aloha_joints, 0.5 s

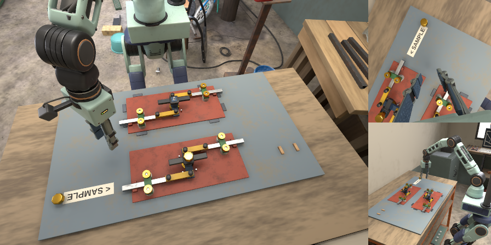R joints 5 39 -18 87 9 49 23, 587 -195 134, 10 -11 -99, -73 -68 0, 47. Torso joints 322. Base. Camera 863 -27 615, -51 12 -85, 20 98 2
[0.090, 0.678, -0.308, 1.515, 0.159, 0.852, 0.400, 0.34, 0.322, 0.000, 0.000, 0.000]

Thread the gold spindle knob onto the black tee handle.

[0.387, 0.964, -0.146, 1.020, 0.158, 0.935, -0.111, 0.34, 0.322, 0.000, 0.000, 0.000]
